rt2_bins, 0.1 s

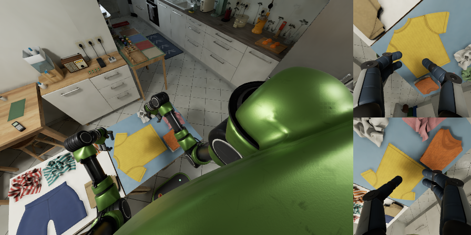R 530 -163 1101, 0 0 -100, -76 -65 0, 42, tips 0 -30 146, 12 29 146, -12 29 146. L 531 147 1102, 0 0 -100, 77 -64 0, 42, tips 0 30 145, 12 -29 146, -12 -29 146. Base. Camera 92 -45 1806, 43 -30 -85, -58 -82 0

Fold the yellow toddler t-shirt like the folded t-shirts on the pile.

0 128 128 128 128 128 128 170 128 128 128 128 128 128 128 128 128 128 128 128 128 128 128 171 128 128 128 128 128 128 128 128 128 130 120 128
